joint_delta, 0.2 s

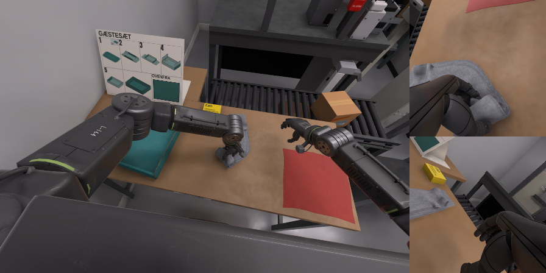R joints 16 54 -35 101 42 -35 14, 528 -267 893, 19 8 -98, 91 36 20, 47, tips 13 10 104, 18 69 105, 3 69 106, -11 69 102, -23 71 92. L joints 65 8 -105 79 62 -63 38, 421 -42 824, -35 33 -87, -64 59 48, 29, tips 13 -18 104, 18 -60 105, 3 -60 104, -10 -59 102, -23 -62 92. Torso joints 818. Base. Head 8 59. Camera 121 8 1473, 51 8 -86, 14 -99 0

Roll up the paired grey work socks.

R500500500500500499500499t500500500i500500500m500499499r500500500l500500501 L484556497586361578589504t500501500i500498500m500496501r500498500l500500500 B500500500
